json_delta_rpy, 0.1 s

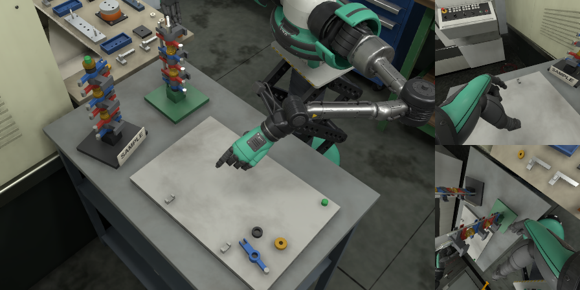R 404 -236 247, -2 99 -17, 40 -15 -90, 96, tips 15 -12 123, 21 106 124, 4 106 125, -13 107 122, -28 104 102. L 538 330 177, 13 -47 -87, -96 -28 1, 55, tips 15 1 124, 15 -94 125, 6 -43 74, -10 -40 66, -21 -39 60. Base. Camera 918 925 1079, -31 -55 -77, -86 50 -1

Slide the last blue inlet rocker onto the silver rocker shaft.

{"left": {"position": {"x": 5.4, "y": 21.7, "z": -9.5}, "rotation": {"roll": 0.1, "pitch": 0.0, "yaw": -0.3}}}
